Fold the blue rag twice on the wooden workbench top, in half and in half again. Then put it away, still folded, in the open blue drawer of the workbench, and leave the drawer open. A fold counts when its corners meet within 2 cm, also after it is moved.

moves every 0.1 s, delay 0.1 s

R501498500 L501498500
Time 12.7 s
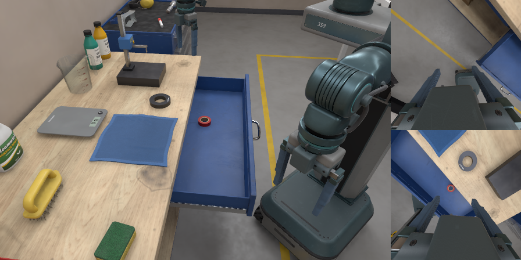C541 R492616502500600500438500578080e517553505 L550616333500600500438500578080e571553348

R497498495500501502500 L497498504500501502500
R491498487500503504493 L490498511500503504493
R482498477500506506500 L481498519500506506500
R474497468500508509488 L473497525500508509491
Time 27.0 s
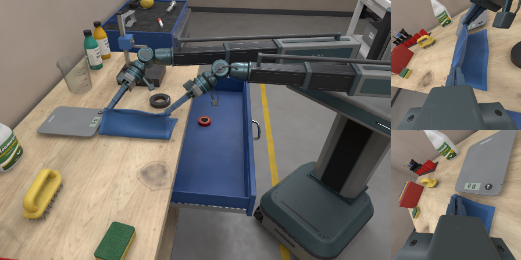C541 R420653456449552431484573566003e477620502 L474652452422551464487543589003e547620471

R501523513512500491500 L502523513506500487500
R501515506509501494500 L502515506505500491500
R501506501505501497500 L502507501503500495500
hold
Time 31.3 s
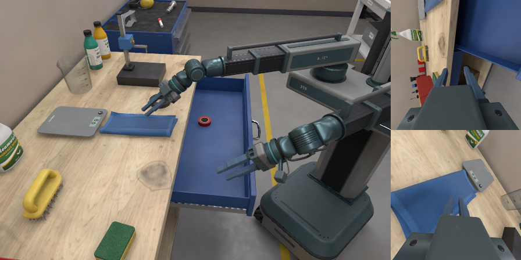C541 R454658458423560481443447563013e526620478 L521657380419558504558581512040e594620389

R529500492534491501500 L514498476493509500500
R525500493530493500500 L509498485496505500500
R519500495523494499500 L505499493497502500500
R513500497515496498500 L503499497499501500500
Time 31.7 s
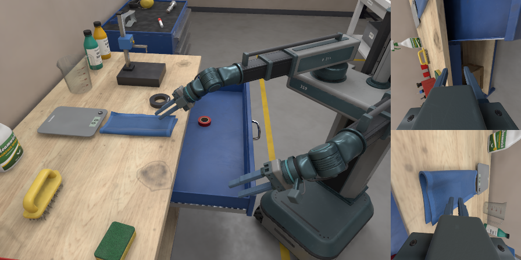C541 R467659454422562502440423520010e538620464 L528657368419558509558581495040e599620376

R506499499507498499500
R502498500502499500503
hold
hold
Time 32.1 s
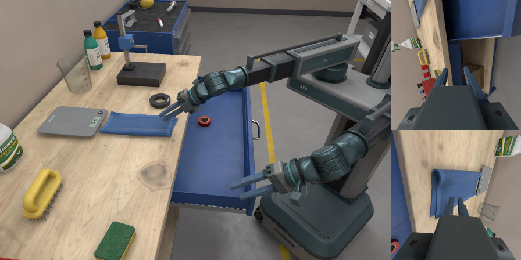C541 R470659453422562508438422506010e540620460 L528657367419558510558581493040e599620375

hold
R501499500500500500496
hold
hold
hold
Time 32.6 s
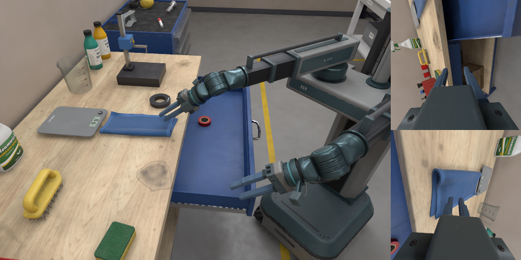C541 R470660453422563508438422506013e540620460 L528657367419558510558581493040e599620376

hold
hold
L501498502
hold
hold
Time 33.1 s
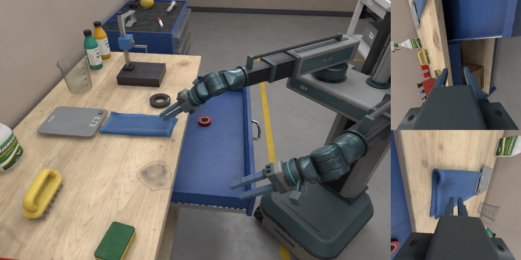C541 R470660453422563508438422506008e540620460 L528657367419558510558581493040e599620376

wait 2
R500501500500500499500
R499503499499500497500
R499504498499500497500
R499503498500500497500
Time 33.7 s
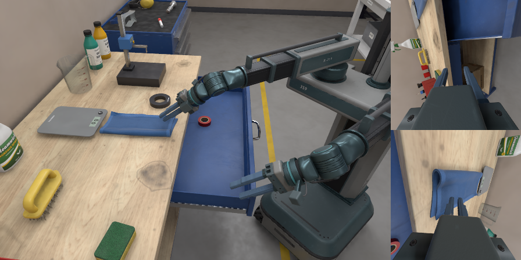C541 R469661453424564508436423506008e539620460 L528657367419558510558581493040e599620376

R499503498500500497500
R499504498499500497500
R500504499499500497500
R500503499500500497500
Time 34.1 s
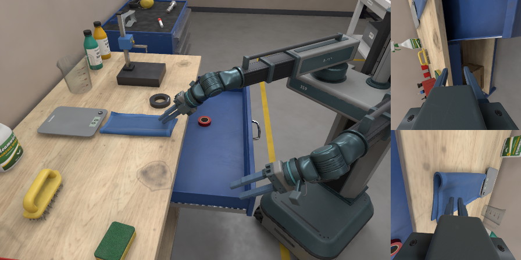C541 R469663451427568507433426507008e536620459 L528657367419558510558581493040e599620376

R500503500500500497500
R500504500500500497500
R501504500500500496500
R501504500499500497500
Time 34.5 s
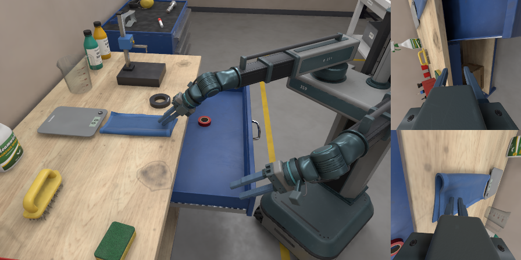C541 R468665451430571507429430507008e534620459 L528657367419558510558581493040e599620376

R501503501499500497500
R501498500500500500500
hold
hold
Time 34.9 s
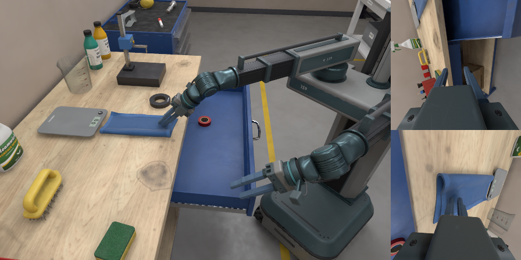C541 R468666451432573507427432507008e533620459 L528657367419558510558581493040e599620376

hold
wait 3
R504499500
R509499500
R514498499
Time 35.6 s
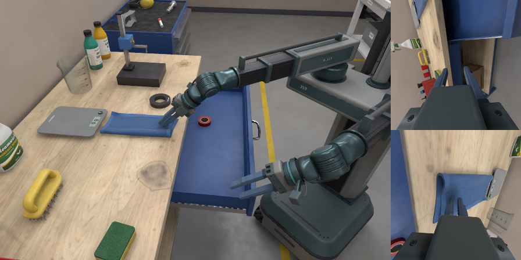C541 R469666451432573507427432507008e533620459 L528657367419558510558581493040e599620376

R518498498
R520499498
R520499498
R519498499
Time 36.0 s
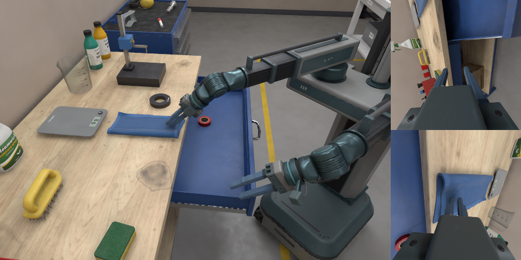C541 R477666450432573507427432507008e540620459 L528657367419558510558581493040e599620376

R518498498
R515499498
R511498499500500500500
R506494500500500503500
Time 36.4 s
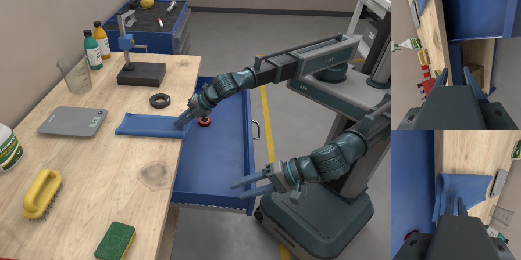C541 R483666449432573507427432507008e547620458 L528657367419558510558581493040e599620376

R505488500500500507500
R511484499501500509500
R518483499501500509500
R525488498501500506500
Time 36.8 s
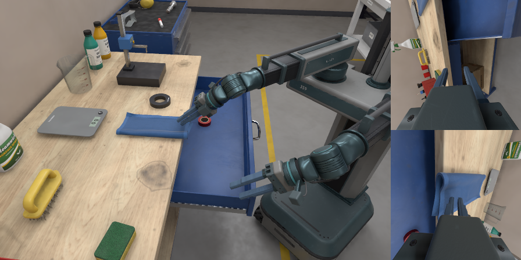C541 R487661449425565508435424507008e553620458 L528657367419558510558581493040e599620376

R529496498500500502540
R526505498499500496540
R520513499499500491540
R511519500499500487540
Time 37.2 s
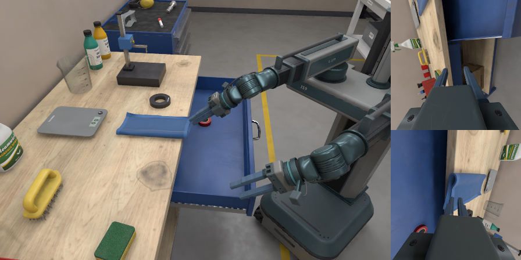C541 R498662448425566507434425507008e565620459 L528657367419558510558581493040e599620376

R504520500499500486540
R501512500499500491540
R501503500499500497540
R501499501500500499529
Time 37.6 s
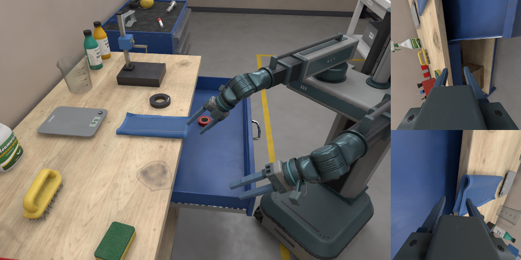C541 R500668448436577506424436508058e560620458 L528657367419558510558581493040e599620376

hold
hold
hold
R488504502499500496500
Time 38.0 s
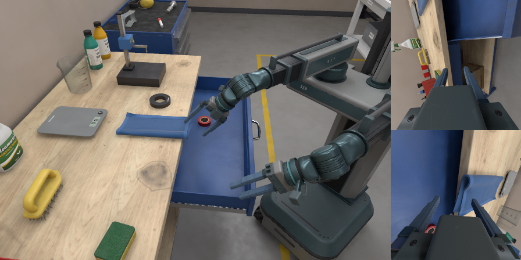C541 R500669448437577507423436508080e560620458 L528657367419558510558581493040e599620376

R475509503499500492500
R469509504499500493500
R471504504499500496500
R478498503500500500500
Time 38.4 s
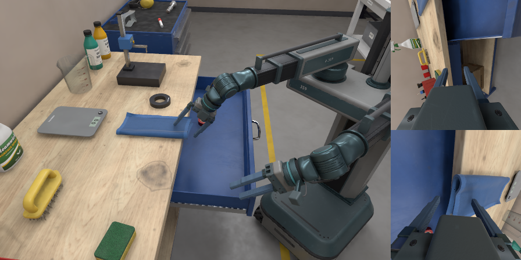C541 R489672449444583505418444508080e548620459 L528657367419558510558581493040e599620376

R487493502500500504500
R496485501501500510500
R502477500502500516500
R505474499502500516500
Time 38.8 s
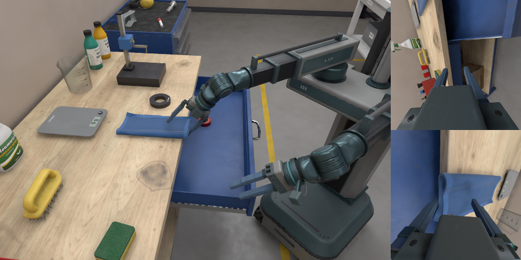C541 R484668450436577506424436508080e544620459 L528657367419558510558581493040e599620376

R504477500501500514500
R502486500
hold
R500498500500500501500
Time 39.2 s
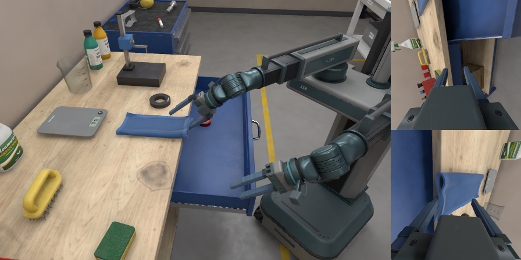C541 R485661449425566507435424507080e553620459 L528657367419558510558581493040e599620376

R501498501500500500460
R501498501500500500460
R501498501500500500460
hold
R501498500500500500460
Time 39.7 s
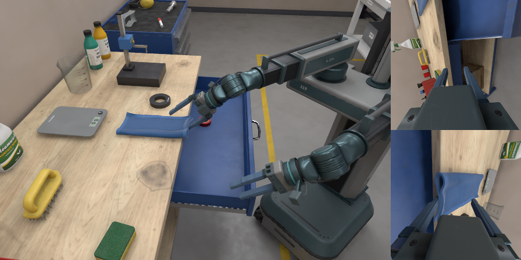C541 R485661449425565507435424507071e553620459 L528657367419558510558581493040e599620376

R501498500500500500460
R501499500500500500460
R501499501500500500472
hold
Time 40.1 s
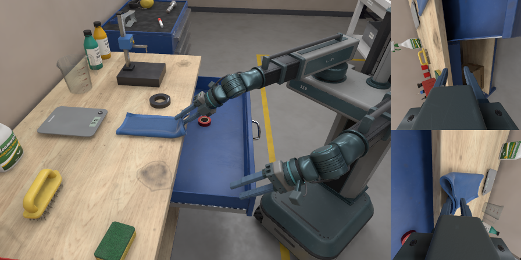C541 R485661449425565507435424507014e553620459 L528657367419558510558581493040e599620376

hold
hold
hold
hold
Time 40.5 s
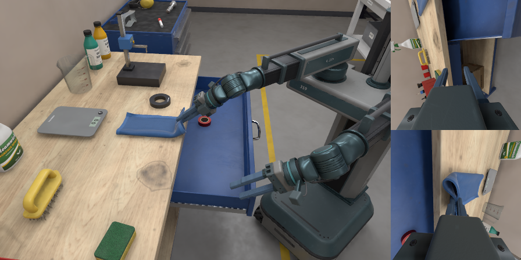C541 R485661449425565507435424507004e553620459 L528657367419558510558581493040e599620376

R505500500500500499500
R508501500500500498500
R510502499500500498500
R509502499499500498500
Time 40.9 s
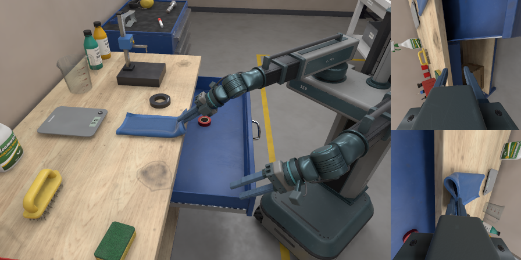C541 R487662449425566507434425507004e554620459 L528657367419558510558581493040e599620376

R506501500
hold
R501499500
hold
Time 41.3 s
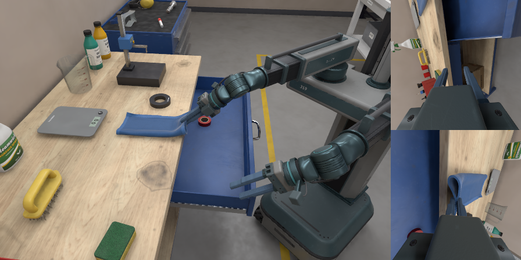C541 R489663449427567507433426507004e556620459 L528657367419558510558581493040e599620376

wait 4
R502499501
hold
hold
hold
R501496500 L501496500
R501490500e499492499 L501490500e500492500
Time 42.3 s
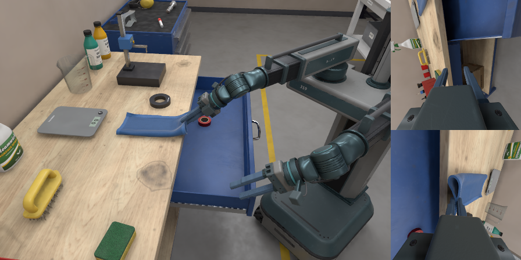C541 R489663449427568507433426507004e556620459 L528657367419558510558581493040e599620376

R501483500e499484499 L501482501e500484500
R501476501e501480499 L501475501e501480500
R501471501e502478500 L501471501e502478500
R501470500e502478499 L501470500e502478500
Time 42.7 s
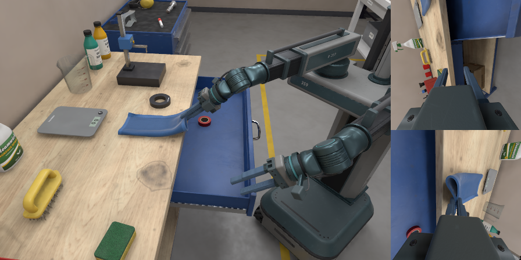C541 R489656449426567507433426507004e556614459 L528650367419558510557582493040e599614376

R501473500e501479499 L501473500e501479500
R500475500e499479499 L501475501e500479500
R500479501e497478500 L500478501e498478500
R501486501e497485500 L500486501e497485500
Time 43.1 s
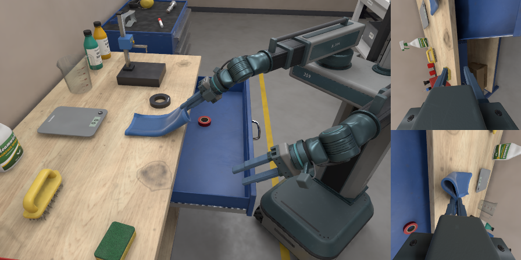C541 R489646449425566507434425507004e557604459 L528640367418557510557582494040e600604376

hold
L501499500
hold
hold
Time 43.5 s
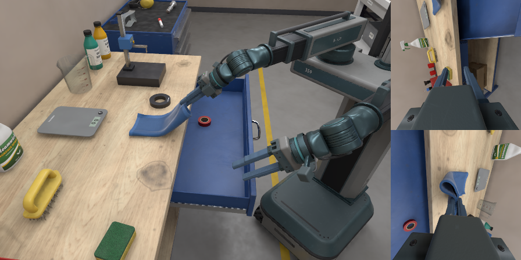C541 R489642449426567507433426507004e556600459 L528637367419558510558581493040e599600376

hold
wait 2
R493500502501501499500
R484502503501501497500
R475506505500502495500
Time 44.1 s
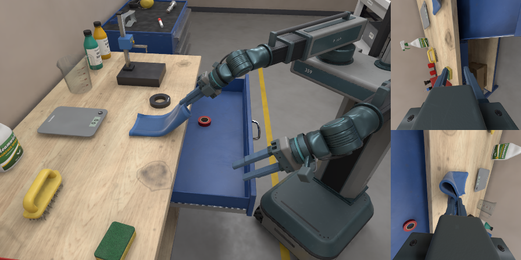C541 R488643449427568508433426507004e555600458 L528637367419558510558581493040e599600376

R469509506499503493500
R469514505498504490500
R473518505498504486500
R479520504498503484500
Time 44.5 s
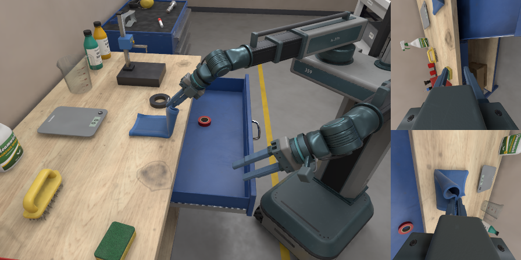C541 R475647451435575510426434511004e538600458 L528637367419558510558581493040e599600376

R485519503497502484500
R491515503497501486500
R495511502498501488500
R498507501498501491500
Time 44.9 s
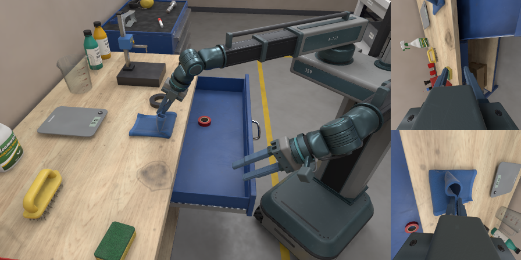C541 R468656452454588509413453515004e519600458 L528637367419558510558581493040e599600376

R499504500498501494500
hold
R501499501500500499500
hold
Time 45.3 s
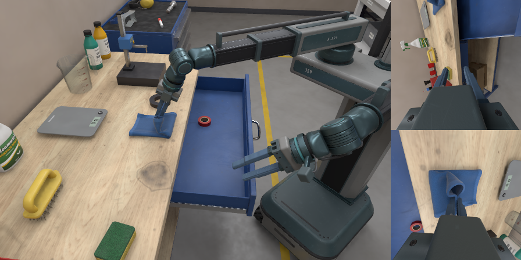C541 R467658452463593507409462518004e513600459 L528637367419558510558581493040e599600376

hold
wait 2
R498500500500500498500
R494501500500499496500
R490503500500498494500
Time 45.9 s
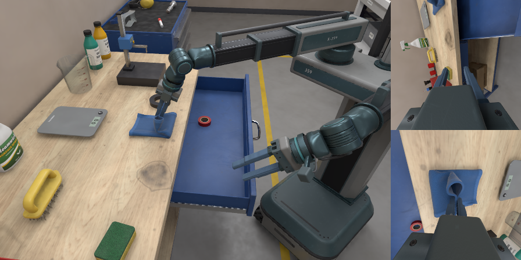C541 R466658453464593507409463517004e512600459 L528637367419558510558581493040e599600376

R488503500499498493500
R486503500499498493500
R487503500499497492500
R487503500499497491500
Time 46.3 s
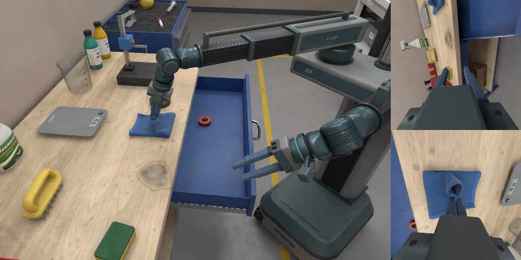C541 R461660452473596506405472515004e501600459 L528637367419558510558581493040e599600376

R487503500499497490500
R488502499498498489500
R489501499497498488500
R493500500498499489500
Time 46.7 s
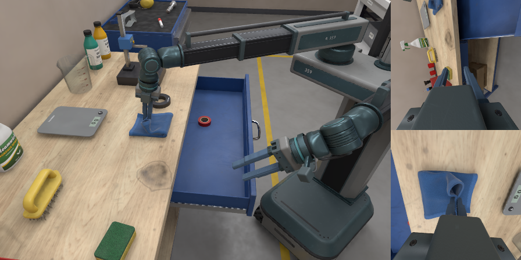C541 R455662452487599503401487511004e486600460 L528637367419558510558581493040e599600376

R498499501499499491500
R501498500
hold
hold
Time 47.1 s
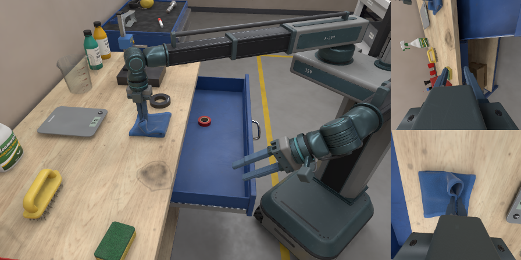C541 R452663452500600501400500510004e476600460 L528637367419558510558581493040e599600376

hold
R498498501
R496498502499501500500
R495498503
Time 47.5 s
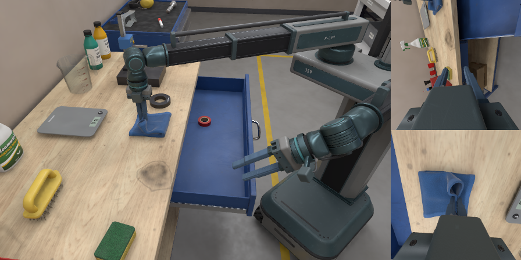C541 R452663452499600501400499510004e476600460 L528637367419558510558581493040e599600376

R496498502499501500512
R498498501
R500498501500500500500
hold
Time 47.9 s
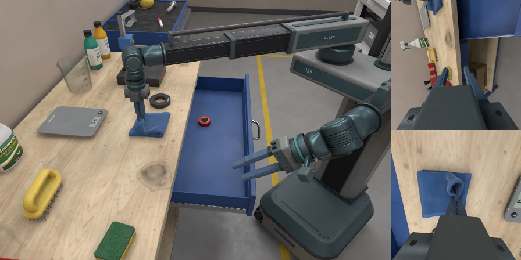C541 R450663453499600499401499511009e474600462 L528637367419558510558581493040e599600376

hold
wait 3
R501498500500500501528
R497498500500500503500
R493498501501501505500
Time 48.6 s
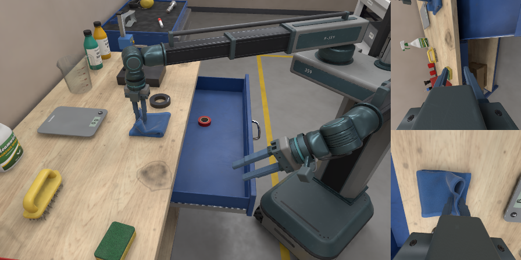C541 R450663453498600500401498511016e474600462 L528637367419558510558581493040e599600376

R488497502501501505500
R483497502501500505500
R477497503501500507500
R476495503501500510500
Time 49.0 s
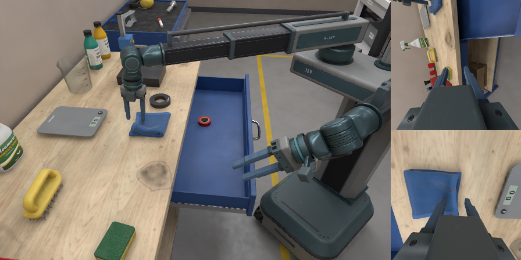C541 R443663454491600501401491512044e473600461 L528637367419558510558581493040e599600376

R480492503501500516500
R488487502502500521500
R495482501503500523500
R501478500503500522500
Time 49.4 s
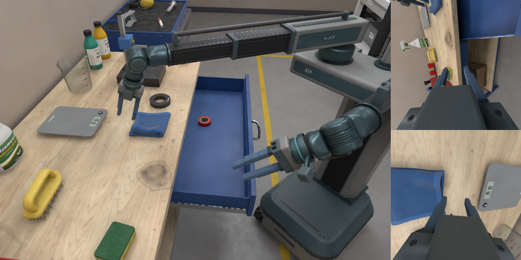C541 R435659455466594503407466511044e478600461 L528637367419558510558581493040e599600376

R509478499502500520500
R516480498502500516500
R522486498502500510500
R525493497501500504495
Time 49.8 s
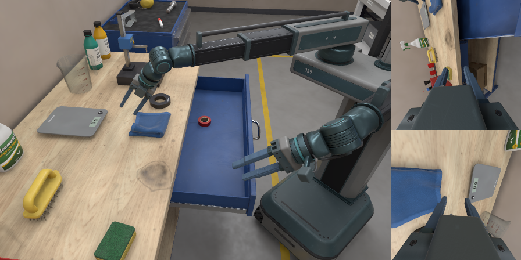C541 R440651454442581506419442510044e497600460 L528637367419558510558581493040e599600376

R526501497499500498500
R527508496499500492492
R526513496499500487500
R524516496498500484494
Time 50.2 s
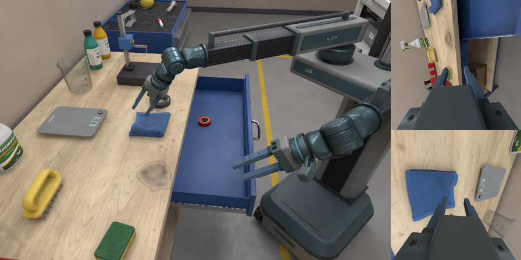C541 R451653452447585506416447510036e507600459 L528637367419558510558581493040e599600376

R518517498497500481500
R512516499497500478500
R506513499497500477500
R502508500497500478500
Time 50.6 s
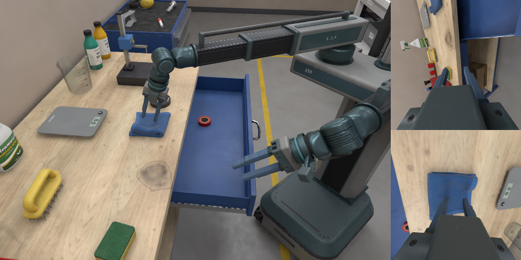C541 R458661451475597503404475511034e499600460 L528637367419558510558581493040e599600376

R500503500498500482500
R500500501499500487500
R501498501499500493500
R501498500
